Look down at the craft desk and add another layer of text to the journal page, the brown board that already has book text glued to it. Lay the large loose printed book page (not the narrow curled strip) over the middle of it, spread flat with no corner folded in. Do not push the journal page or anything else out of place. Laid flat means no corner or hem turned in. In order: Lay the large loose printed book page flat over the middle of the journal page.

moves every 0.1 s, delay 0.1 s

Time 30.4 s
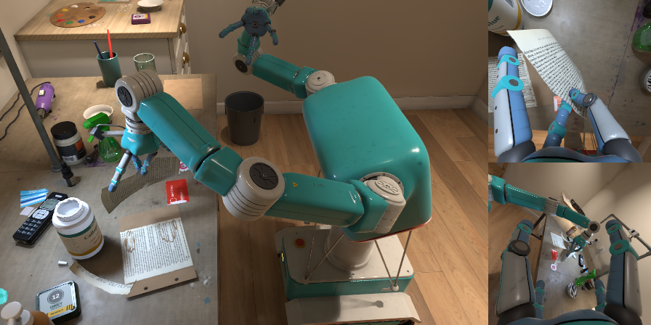C541 R503591484474514404403497526126t500427623i572500623m500572623r428500623e505646570 L441638404485599504417485554000t500508626i588500615m500497627r412500615e505617367

L502487499501497501500r503500502
L503486498502494501500i496500502r504500503
L505485496502490502500i496500502e507488495
L506485496502487503500i496500502r502500501
L507486496503487503500i497500502r499500499
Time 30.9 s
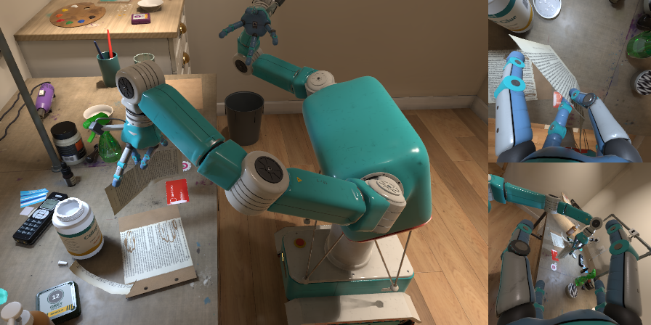C541 R503591484474514404403497526126t500427623i572500623m500572623r428500623e505646570 L443631403481598504411481542000t500508626i582500619m500497627r417500619e507612366

L507489496503489503500
L505493497501494502500r501500500
Lt500488494
Lr503500502
Lr504500502
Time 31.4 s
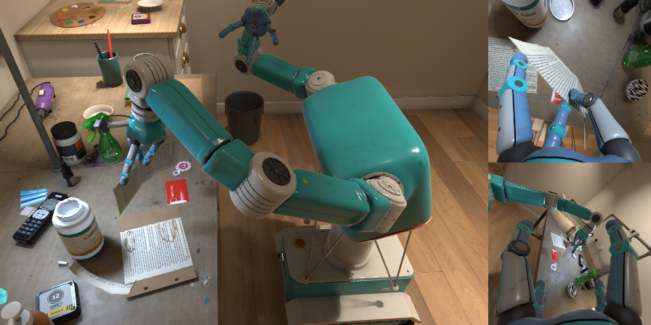C541 R503591484474514404403497526126t500427623i572500623m500572623r428500623e505646570 L445629402478597504408478532000t500507625i580500620m500495627r418500619e509611363

hold
Lr502500501
Lr501500500
hold
hold
